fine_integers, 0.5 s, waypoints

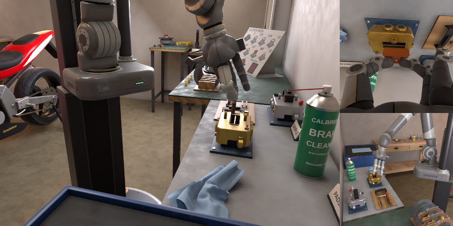R 481 225 133, 29 23 -93, -61 79 1, 11, tips 0 -18 157, 30 106 172, 0 16 160, -30 97 176. Base. Camera 951 -346 357, -75 55 -36, 59 81 1
48142,22518,13288,-9016,26305,1823,1072,0,-1829,15727,3034,10561,17188,0,1573,15966,-3034,9741,17566,0,0,0

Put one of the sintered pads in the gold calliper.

48673,21887,13088,-8932,26205,1829,0,0,-518,14977,3034,10713,17118,0,-559,14676,-3034,9706,17583,126,0,0
